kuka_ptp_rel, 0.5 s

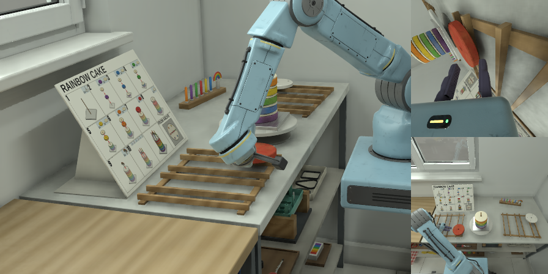R joints -50 49 2 104 -66 93 44, 399 241 41, 9 -83 -55, -5 55 -83, 37. Torso joints 448. Base. Camera -19 1576 570, 35 -88 -31, -94 -35 -5

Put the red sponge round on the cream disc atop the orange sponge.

PTP_REL {A1 2.55, A2 0.73, A3 -0.56, A4 4.91, A5 -0.45, A6 -6.81, A7 5.18}
